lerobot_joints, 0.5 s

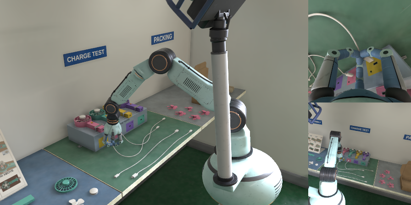R joints -18 42 90 -14 34 14, 547 159 38, 15 -5 -99, 96 26 13, 0, tips 0 -6 133, 7 4 134, -5 3 133. Torso joints 268. Base. Camera -369 1011 796, 55 -74 -38, -80 -59 -1
{"j1.pos": -17.7, "j2.pos": 42.1, "j3.pos": 89.6, "j4.pos": -14.0, "j5.pos": 34.0, "j6.pos": 13.6, "grip.pos": 0, "thumb_x.pos": 0.0, "thumb_y.pos": -5.9, "thumb_z.pos": 132.8, "index_x.pos": 7.5, "index_y.pos": 4.4, "index_z.pos": 133.5, "middle_x.pos": -5.1, "middle_y.pos": 3.0, "middle_z.pos": 133.3, "t1.pos": 268.3, "forward.pos": 0.0, "left.pos": 0.0, "turn_left.pos": 0.0}

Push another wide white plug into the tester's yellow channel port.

{"j1.pos": -17.9, "j2.pos": 43.9, "j3.pos": 86.0, "j4.pos": -15.6, "j5.pos": 36.5, "j6.pos": 15.4, "grip.pos": 0, "thumb_x.pos": 0.0, "thumb_y.pos": 5.1, "thumb_z.pos": 124.7, "index_x.pos": -7.6, "index_y.pos": -4.7, "index_z.pos": 120.4, "middle_x.pos": 8.9, "middle_y.pos": -5.0, "middle_z.pos": 120.2, "t1.pos": 268.4, "forward.pos": 0.0, "left.pos": 0.0, "turn_left.pos": 0.0}
